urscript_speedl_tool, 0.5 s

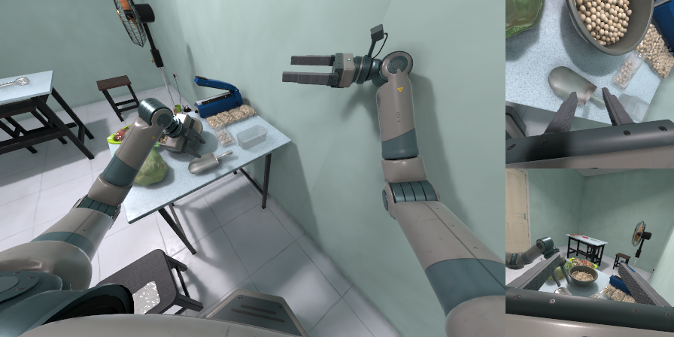R 115 186 577, -95 7 31, 31 -2 95, 128. L -224 493 565, 19 88 44, 24 -47 85, 55. Camera 603, 0 74 67, 100 0 0

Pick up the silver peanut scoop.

speedl(in_tool([0.000, 0.000, -0.001, 0.00, 0.00, 0.00]), a=5) # right
rq_move(0) # right
speedl(in_tool([-0.091, 0.081, 0.068, 0.68, 0.26, -0.72]), a=5) # left
rq_move(146) # left
